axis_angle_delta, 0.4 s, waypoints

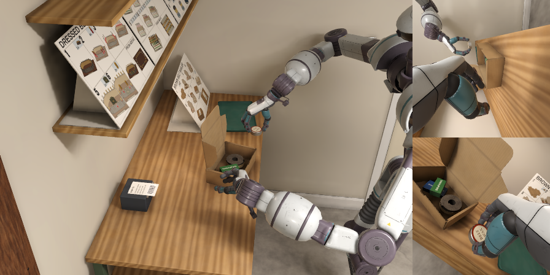R 561 -303 967, -1 -1 -100, 100 5 -1, 48, tips 22 22 153, 30 91 155, 5 90 155. L 715 114 967, 75 -43 -51, 47 88 -4, 40, tips 22 -28 153, 29 -88 154, 6 -88 154. Base. Camera 699 1495 2149, 5 -82 -57, -100 -5 0

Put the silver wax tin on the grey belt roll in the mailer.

right position: 1.5 9.1 0.0; rotation: 0.03 -0.01 1.00 12.6; gripper: 3.4; thumb: 0.2 2.4 -0.5; index: -0.1 -1.7 -0.3; middle: 0.0 -0.9 -0.2
left position: 0.0 -0.1 0.0; rotation: -0.63 0.54 0.55 0.4; gripper: 3.9; thumb: 0.0 0.0 0.0; index: 0.0 0.1 0.0; middle: 0.0 0.0 0.0
base: 0.0 0.0 0.0
